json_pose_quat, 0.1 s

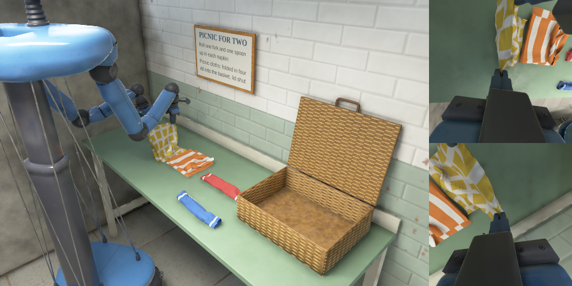R 557 -275 988, 24 17 -96, 69 66 29, 2. L 443 -194 990, 1 -23 -97, -55 -82 19, 4. Base. Camera -1054 -1033 1772, 84 27 -47, 29 -96 -3
{"right": {"position": [0.557, -0.275, 0.988], "rotation": [0.077, 0.393, 0.907, 0.127], "gripper": 0.002}, "left": {"position": [0.443, -0.194, 0.990], "rotation": [0.111, 0.952, -0.282, 0.038], "gripper": 0.004}, "base": [0.000, 0.000, 0.000]}

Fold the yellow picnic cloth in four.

{"right": {"position": [0.557, -0.275, 1.009], "rotation": [0.078, 0.393, 0.907, 0.128], "gripper": 0.003}, "left": {"position": [0.443, -0.194, 1.011], "rotation": [0.111, 0.952, -0.282, 0.037], "gripper": 0.005}}
